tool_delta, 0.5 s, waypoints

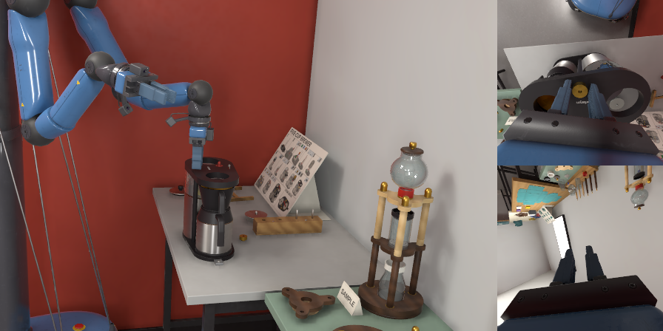R -179 236 1364, 82 21 -53, 54 0 84, 23. L -127 505 1747, 0 100 0, 0 0 100, 34. Base. Camera 781, 2 28 96, 100 -7 0

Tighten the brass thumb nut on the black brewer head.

R499500498499500500500 L501500499500500500493 B501500500
